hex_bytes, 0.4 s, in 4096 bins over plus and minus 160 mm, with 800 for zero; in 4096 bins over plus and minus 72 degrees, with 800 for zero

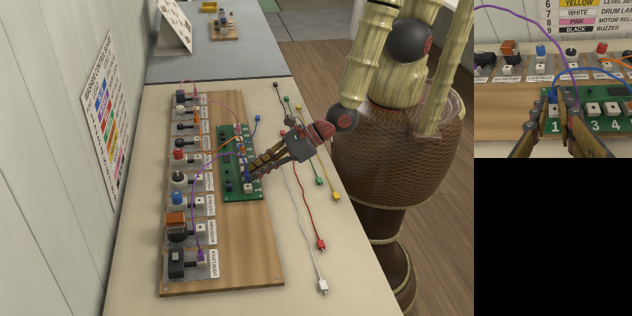R 41 711 843, -81 58 -8, -11 0 99, 16. Base. Camera 807, -1 62 79, 100 1 0

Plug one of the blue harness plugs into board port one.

7FA8097FF800800800FFA800800800
